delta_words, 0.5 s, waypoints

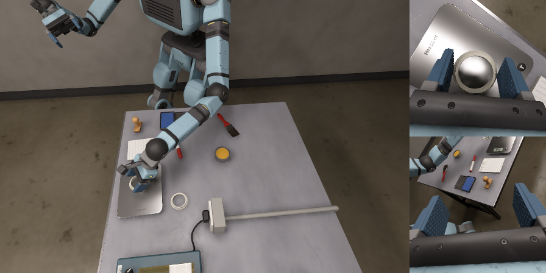R -551 468 860, 64 37 -68, -77 26 -58, 94. L -252 752 350, -55 77 -33, -51 0 86, 64. Camera 837, 1 80 60, 100 -1 0

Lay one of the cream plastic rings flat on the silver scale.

L left 1 down 38 away 1 tipleft 1 close 4
